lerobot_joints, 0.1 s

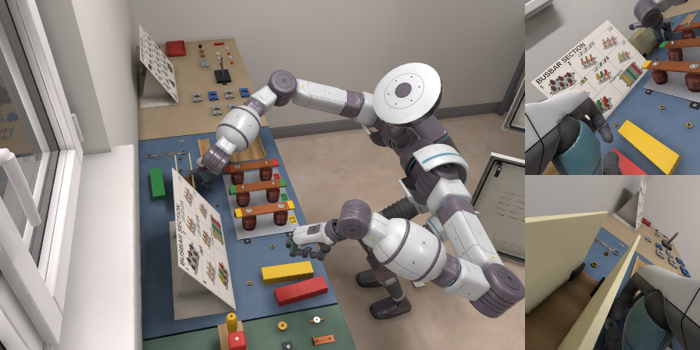R joints 145 17 -116 71 83 -103 133, 907 -148 0, 1 -4 -100, 9 -100 5, 4, tips 24 39 133, 27 73 136, 9 54 83. L joints 141 83 -79 112 97 -75 7, 657 430 165, 0 0 -100, -91 42 0, 6, tips 24 -39 133, 27 -78 135, 9 -54 93. Torso joints 243. Base. Camera 988 1241 1262, -17 -73 -66, -98 21 2
{"right_j1.pos": 144.5, "right_j2.pos": 17.2, "right_j3.pos": -116.0, "right_j4.pos": 71.4, "right_j5.pos": 83.3, "right_j6.pos": -103.5, "right_j7.pos": 133.1, "right_grip.pos": 3, "right_thumb_x.pos": 24.2, "right_thumb_y.pos": 38.8, "right_thumb_z.pos": 133.3, "right_index_x.pos": 27.2, "right_index_y.pos": 72.9, "right_index_z.pos": 135.8, "right_middle_x.pos": 8.8, "right_middle_y.pos": 53.7, "right_middle_z.pos": 83.1, "left_j1.pos": 140.8, "left_j2.pos": 83.0, "left_j3.pos": -78.6, "left_j4.pos": 112.5, "left_j5.pos": 97.0, "left_j6.pos": -75.0, "left_j7.pos": 6.6, "left_grip.pos": 5, "left_thumb_x.pos": 24.4, "left_thumb_y.pos": -39.3, "left_thumb_z.pos": 133.3, "left_index_x.pos": 26.7, "left_index_y.pos": -77.6, "left_index_z.pos": 135.0, "left_middle_x.pos": 8.8, "left_middle_y.pos": -54.4, "left_middle_z.pos": 93.1, "t1.pos": 243.5, "forward.pos": 0.0, "left.pos": 0.0, "turn_left.pos": 0.0}

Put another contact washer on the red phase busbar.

{"right_j1.pos": 144.7, "right_j2.pos": 17.2, "right_j3.pos": -115.9, "right_j4.pos": 71.4, "right_j5.pos": 83.4, "right_j6.pos": -103.7, "right_j7.pos": 133.0, "right_grip.pos": 0, "right_thumb_x.pos": 24.4, "right_thumb_y.pos": 42.6, "right_thumb_z.pos": 132.0, "right_index_x.pos": 27.8, "right_index_y.pos": 69.1, "right_index_z.pos": 134.3, "right_middle_x.pos": 8.8, "right_middle_y.pos": 54.7, "right_middle_z.pos": 81.1, "left_j1.pos": 140.8, "left_j2.pos": 83.0, "left_j3.pos": -78.6, "left_j4.pos": 112.5, "left_j5.pos": 97.0, "left_j6.pos": -75.0, "left_j7.pos": 6.6, "left_grip.pos": 5, "left_thumb_x.pos": 24.4, "left_thumb_y.pos": -39.3, "left_thumb_z.pos": 133.4, "left_index_x.pos": 26.7, "left_index_y.pos": -77.8, "left_index_z.pos": 135.1, "left_middle_x.pos": 8.8, "left_middle_y.pos": -54.4, "left_middle_z.pos": 93.3, "t1.pos": 243.5, "forward.pos": 0.0, "left.pos": 0.0, "turn_left.pos": 0.0}
